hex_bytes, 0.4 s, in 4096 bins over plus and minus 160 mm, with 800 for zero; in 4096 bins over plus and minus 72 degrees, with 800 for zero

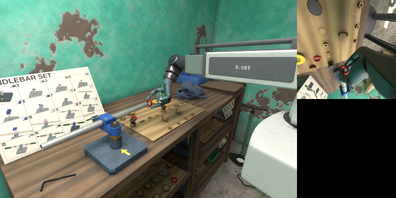R 18 312 763, -87 41 -26, 49 77 -42, 12, tips 17 23 122, 15 66 123, 6 33 77, -8 29 69, -17 31 62. Base. Camera 433, 1 36 93, 100 -2 0

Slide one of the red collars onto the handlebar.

8147E6876800800800FF280080080080080080080480C8148008008008067FD80E800800800
